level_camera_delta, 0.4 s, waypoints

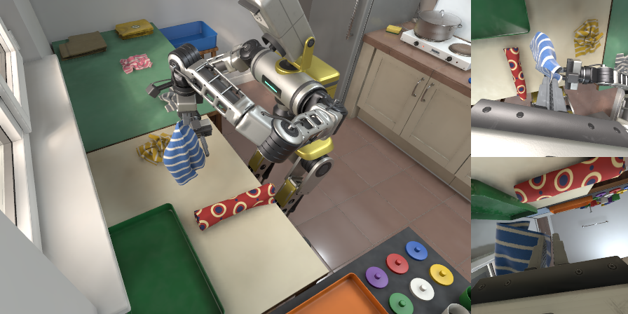R -109 741 735, 34 34 -88, 93 0 36, 13. L -141 551 689, -11 98 17, -15 -19 97, 3. Base. Camera 919, 0 72 70, 100 0 0

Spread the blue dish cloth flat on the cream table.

R501500499500500500487 L500500500500500500503 B500500500
